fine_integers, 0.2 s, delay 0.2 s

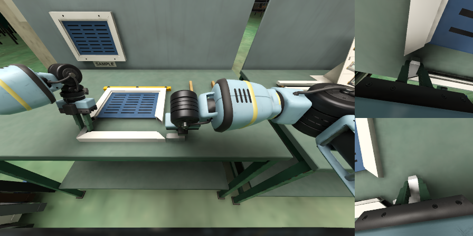R 513 -18 22, 42 0 -91, 0 -100 0, 23. L 519 379 21, -36 1 -93, -1 -100 0, 23. Base. Head 0 47. Camera 211 0 407, 68 0 -73, 0 -100 0
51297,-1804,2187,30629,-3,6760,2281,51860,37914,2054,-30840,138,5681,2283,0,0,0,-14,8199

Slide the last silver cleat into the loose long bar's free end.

51227,-1257,2167,30644,7,6752,1286,51877,37912,2005,-30836,121,5665,1284,0,2,1,-18,8192
